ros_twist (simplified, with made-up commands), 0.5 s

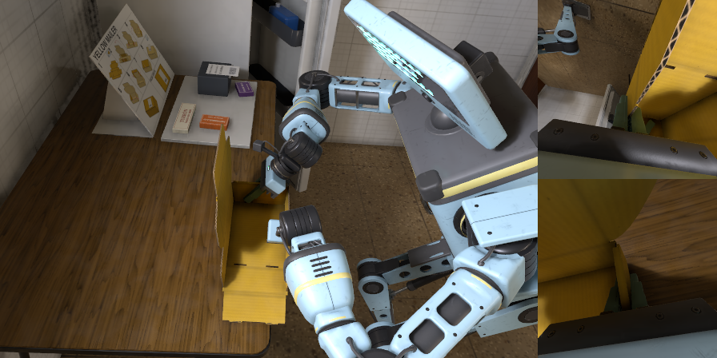R 548 -91 775, 61 1 -80, 1 -100 0, 12. L 445 68 792, 2 -56 -83, 100 2 1, 2. Base. Camera 533 767 1577, -3 -76 -65, -100 -3 8

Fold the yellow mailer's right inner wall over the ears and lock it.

right_twist: {linear: {x: 0.000, y: 0.000, z: 0.028}, angular: {x: 0.01, y: -0.01, z: 0.00}}
right_gripper: {position: 0.006}
left_twist: {linear: {x: -0.001, y: 0.005, z: 0.006}, angular: {x: -0.01, y: 0.00, z: 0.00}}
left_gripper: {position: 0.017}
cmd_vel: {linear: {x: 0.000, y: 0.000}, angular: {z: 0.000}}
